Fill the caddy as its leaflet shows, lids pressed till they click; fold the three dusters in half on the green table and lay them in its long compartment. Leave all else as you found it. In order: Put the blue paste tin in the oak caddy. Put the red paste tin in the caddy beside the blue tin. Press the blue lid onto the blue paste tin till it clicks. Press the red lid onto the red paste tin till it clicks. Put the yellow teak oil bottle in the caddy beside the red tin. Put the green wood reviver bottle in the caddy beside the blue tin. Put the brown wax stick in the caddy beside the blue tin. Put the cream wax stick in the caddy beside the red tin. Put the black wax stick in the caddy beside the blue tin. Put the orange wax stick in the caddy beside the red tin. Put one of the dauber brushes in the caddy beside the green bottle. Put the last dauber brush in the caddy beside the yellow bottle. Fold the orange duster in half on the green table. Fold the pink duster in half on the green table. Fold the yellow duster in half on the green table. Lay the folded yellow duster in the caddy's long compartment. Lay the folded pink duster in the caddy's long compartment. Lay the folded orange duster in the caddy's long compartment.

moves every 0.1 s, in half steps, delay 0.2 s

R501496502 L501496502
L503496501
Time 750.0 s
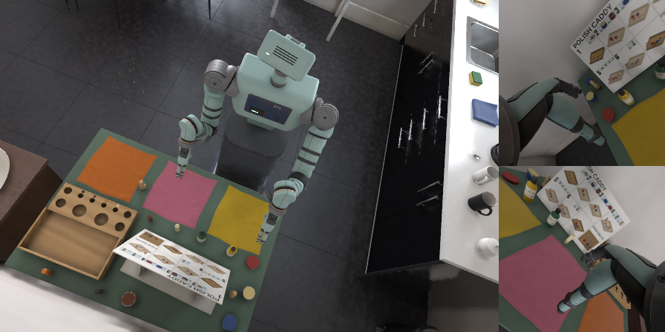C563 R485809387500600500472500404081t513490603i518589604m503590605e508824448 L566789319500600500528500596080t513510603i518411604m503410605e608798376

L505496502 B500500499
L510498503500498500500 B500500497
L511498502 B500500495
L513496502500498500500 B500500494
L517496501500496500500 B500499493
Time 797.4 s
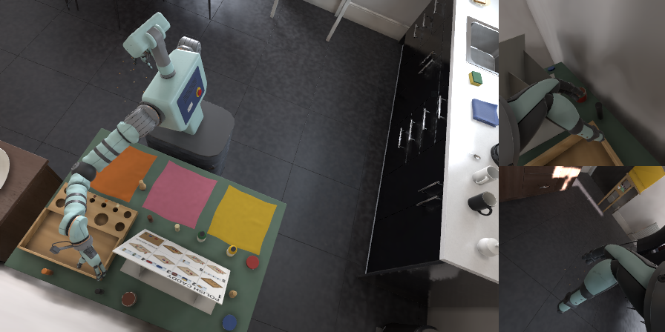C563 R410862564515599495407515532081t513490603i518589604m503590605e469868535 L411820277478585451409501542074t513504604i518417605m503417605e386816374

L544516468496482501500
L547516469498486501500
L548516473498488501500
L551516476498488501500
L552518478500488500500
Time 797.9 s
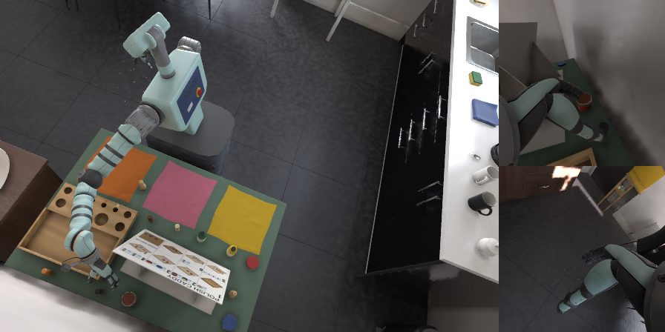C563 R410862564515599495407515532081t513490603i518589604m503590605e469868535 L422825267487582445403500523074t513504604i518417605m503417605e395815366

L552516478500490500500
L552518478500490500500
L546516480500490500500
L539512485500490500500
L528506490e532504487
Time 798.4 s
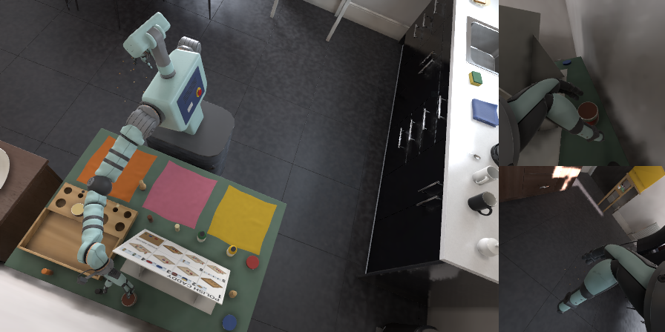C563 R410862564515599495407515532081t513490603i518589604m503590605e469868535 L436831260493582443401500513074t513504604i518417605m503417605e405814360

L517502494498496501500e523508492
L510500499
L504498501500500500500
hold
hold
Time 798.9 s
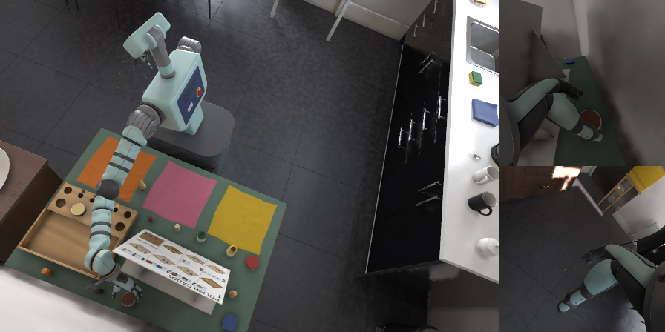C563 R410862564515599495407515532081t513490603i518589604m503590605e469868535 L443834257496582443400500507074t513504604i518417605m503417605e412814357

L503498501
L503502501
L503504501
L504506501e510508499
L504506501e513510500
L504508499500500500500
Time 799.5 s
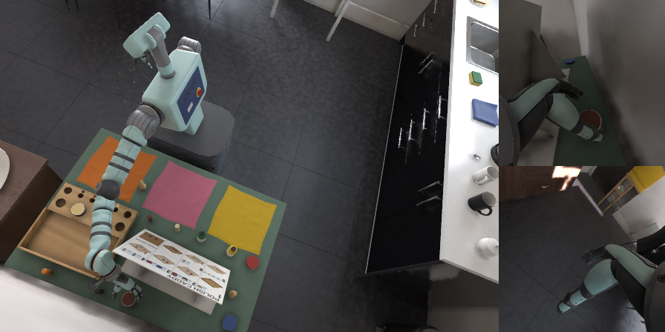C563 R410862564515599495407515532081t513490603i518589604m503590605e469868535 L443835257496582443400500507074t513504604i518417605m503417605e412815357

L504508499
L504508501
L504508501
L503508501
L503506501e508510499
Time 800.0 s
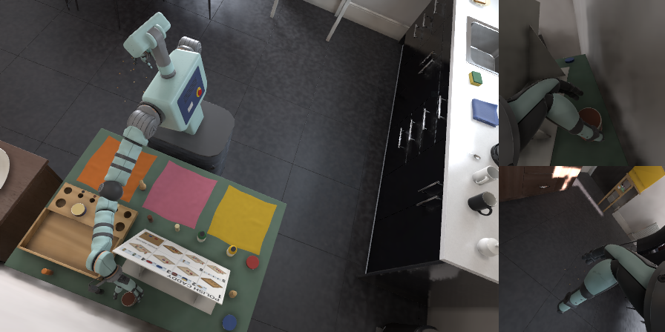C563 R410862564515599495407515532081t513490603i518589604m503590605e470868536 L443837256496582443400500507074t513504604i518417605m503417605e415817357

L504506501
L504508501
L503508501
L503508501
L503508501
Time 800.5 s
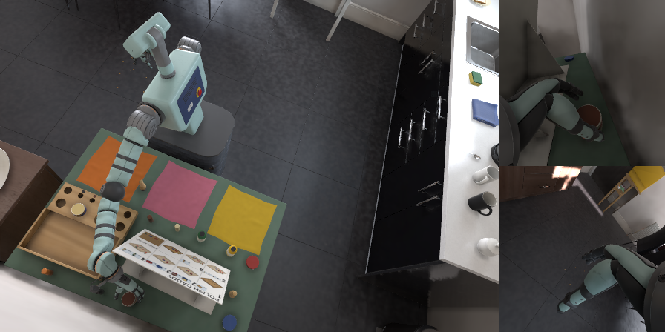C563 R410862564515599495407515532081t513490603i518589604m503590605e469868536 L444840256496582443400500507074t513504604i518417605m503417605e416819357

L503508501
L503508501
L503508501
L503506501
L503506501
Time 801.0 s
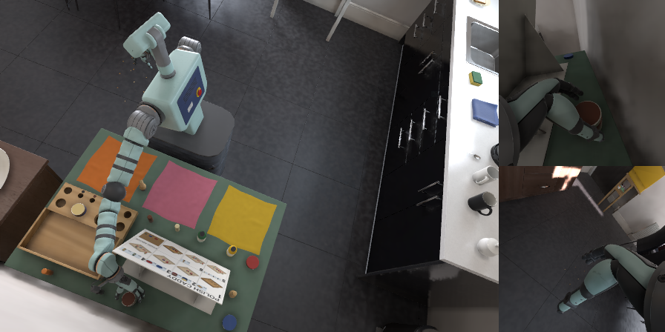C563 R410862564515599495407515532081t513490603i518589604m503590605e469868536 L444844256496582443400500507074t513504604i518417605m503417605e417820357

L503504501
L503500501
L503498501
hold
hold
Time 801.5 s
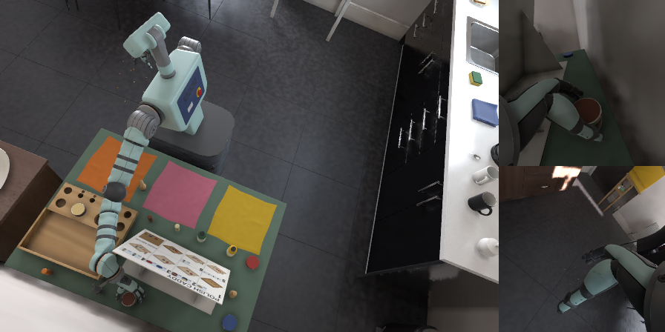C563 R410862564515599495407515532081t513490603i518589604m503590605e469868536 L444846256496582443400500507074t513504604i518417605m503417605e417821357

Lt500496500i500504500m500504500
Lt500495500i500505500m500505500
Lt500495500i500505500
Lt500496500i500505500m500505500
Lt500495500i500505500m500505500
Li500505500m500505500
Lt500496500i500505500m500505500
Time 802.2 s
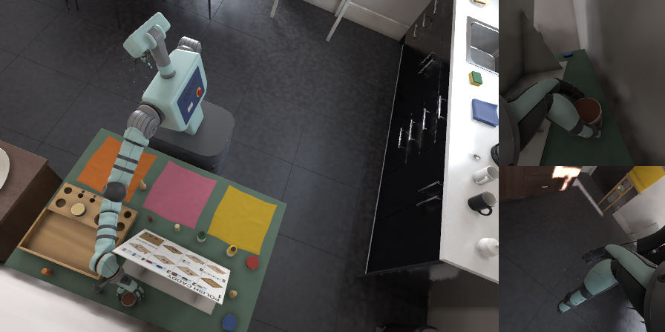C563 R410862564515599495407515532081t513490603i518589604m503590605e469868536 L444846256496582443400500507061t513498605i518424605m503424605e417821357

Lt500496500i500505500m500505500
Lt500496500i500505500m500505500
Lt500501500i500505500m500505500
Li500505500m500501500
Lt500498500i500501500
